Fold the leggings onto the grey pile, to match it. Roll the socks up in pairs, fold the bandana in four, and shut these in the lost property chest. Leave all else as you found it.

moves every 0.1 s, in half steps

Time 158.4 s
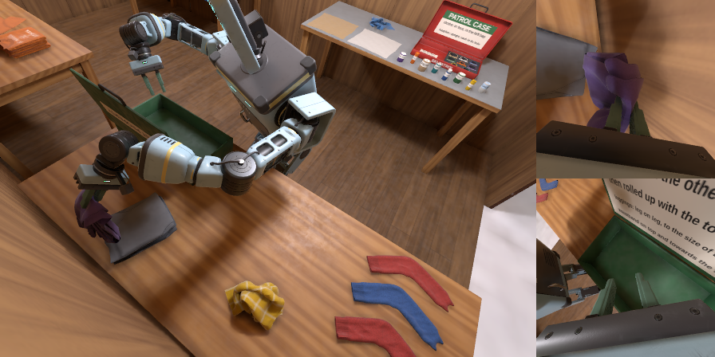C554 R403672474534582454408520467035e401651570 L387671342448575459441433454013e491643358

hold
hold
L500498500
Le503490500
hold
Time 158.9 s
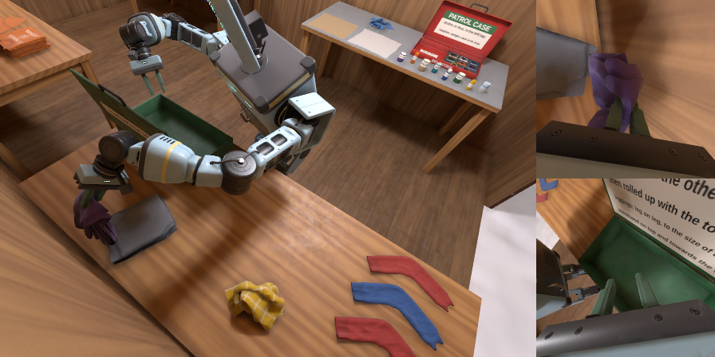C554 R403672474534582454408520467035e401651570 L387671342448575458441433454013e492642358

hold
hold
hold
hold
hold
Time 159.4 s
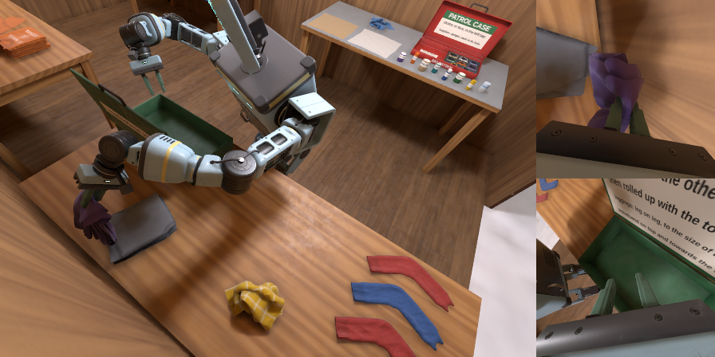C554 R403672474534582454408520467035e401651570 L387671342448575459441433454013e492642358

hold
hold
hold
hold
hold
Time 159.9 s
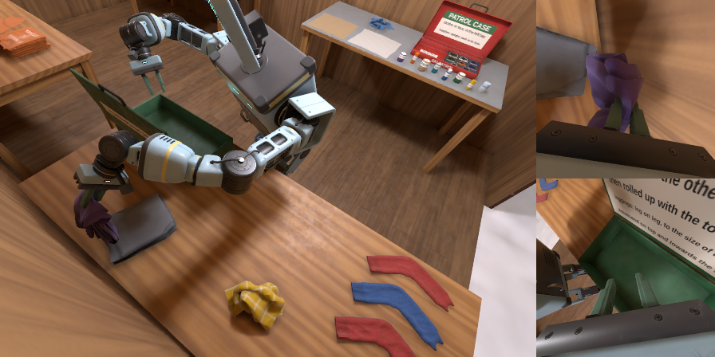C554 R403672474534582454408520467035e401651570 L387671342448575459441433454013e492642358

hold
hold
hold
hold
hold
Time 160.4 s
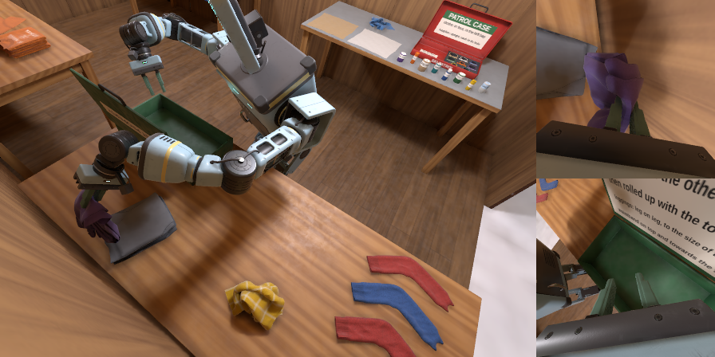C554 R403672474534582454408520467035e401651570 L387671342448575459441433454013e492642358

hold
hold
hold
L497520497500500503500
L494540495499500504500
